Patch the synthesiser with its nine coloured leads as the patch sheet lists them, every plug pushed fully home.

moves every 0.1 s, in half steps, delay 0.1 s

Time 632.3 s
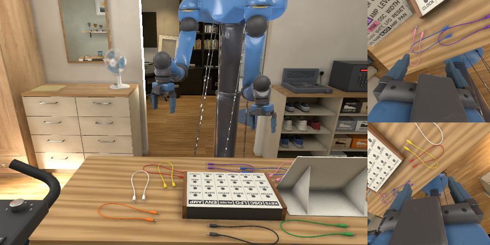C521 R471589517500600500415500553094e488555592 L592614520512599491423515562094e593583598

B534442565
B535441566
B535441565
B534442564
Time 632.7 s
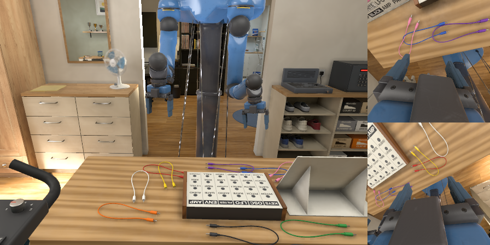C521 R468588502500600500406500535094e470555580 L586614529514599494412515546094e572583606

B533444563
B531447560
B529450555
B526454550
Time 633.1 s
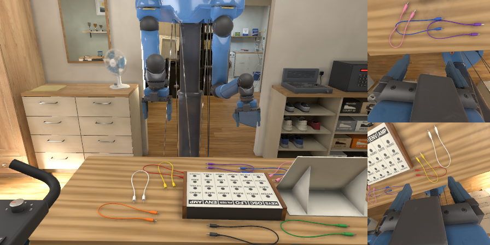C521 R468589488500600500401500517094e455555564 L579614537515599497405515529094e550583610

B523459545
B519465539
B515471531
B511478524
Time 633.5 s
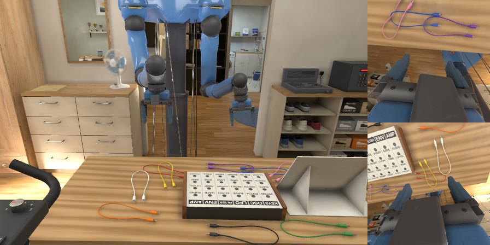C521 R469589477500600500400500504094e446555551 L572614541515599499402515516094e533583610

B508485516
B504493508
hold
hold
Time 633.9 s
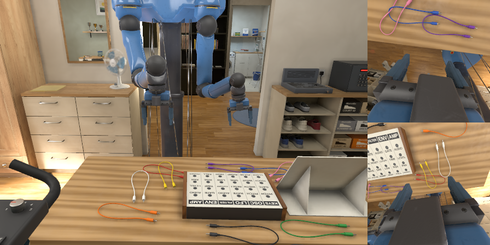C521 R470589474500600500400500499094e443555546 L571614542515599499402515512094e527583609

hold
hold
hold
hold
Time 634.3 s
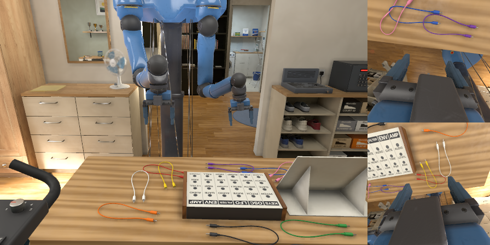C521 R471589475500600500400500499094e444555546 L572614542515599499402515512094e527583609

hold
hold
hold
hold
